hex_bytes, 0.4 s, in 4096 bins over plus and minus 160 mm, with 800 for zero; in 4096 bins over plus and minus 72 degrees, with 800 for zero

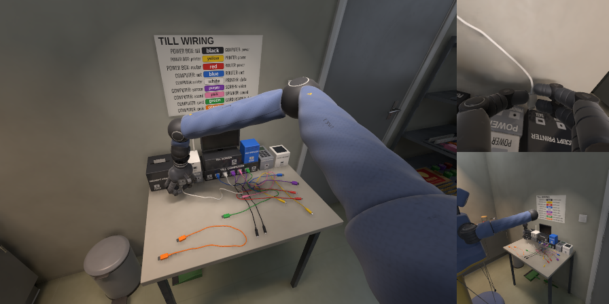R -235 648 667, -15 98 12, -82 -6 -57, 8, tips 0 -18 158, 15 10 160, -15 16 160. Base. Head -17 32. Camera 1503, 0 54 84, 100 0 0

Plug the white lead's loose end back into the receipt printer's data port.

76DA349017EB7429A0FFF80081E7F38007F17F78007E6800800800800800800
